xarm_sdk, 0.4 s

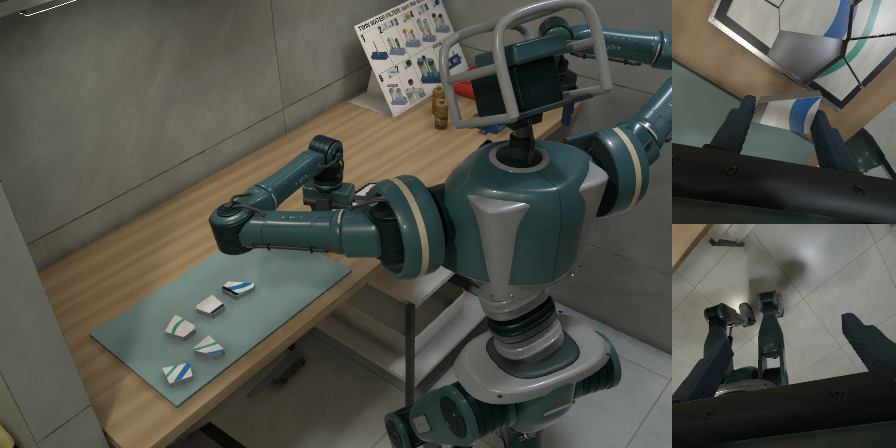R 293 -253 265, 0 0 -100, 0 -100 0, 110. L 408 221 59, -1 0 -100, -66 -75 0, 56. Base. Camera -832 646 1033, 76 -27 -59, -37 -93 -6
right.set_servo_cartesian([292.7, -252.8, 264.5, 180.0, 0.0, 0.0])
right.set_gripper_position(850)
left.set_servo_cartesian([408.1, 220.9, 58.8, 179.7, 0.5, -41.1])
left.set_gripper_position(433)
base.move(0.0, 0.0, 0.0)

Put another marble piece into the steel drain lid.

right.set_servo_cartesian([292.5, -252.6, 264.9, 180.0, 0.0, 0.0])
left.set_servo_cartesian([481.0, 155.2, 58.2, 179.9, 0.4, -46.8])
left.set_gripper_position(372)
base.move(-0.1, 0.0, 0.0)
